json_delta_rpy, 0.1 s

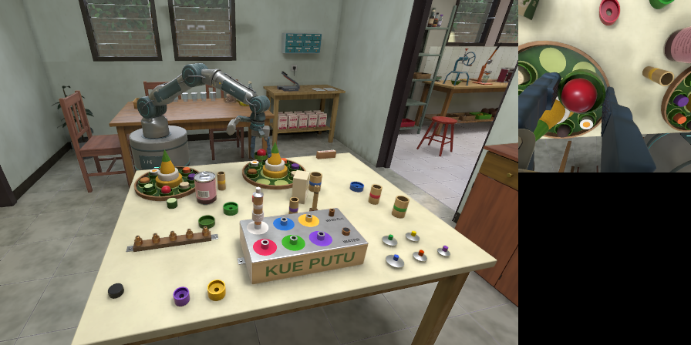R 365 617 170, 1 -10 -100, 3 -99 10, 67. Base. Camera 1603 671 694, -89 -2 -45, -3 100 1

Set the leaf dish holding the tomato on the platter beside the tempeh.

{"arm": {"grip": 0.72}, "base": {"forward": -2.4, "left": 24.5, "turn_left": 0.1}}
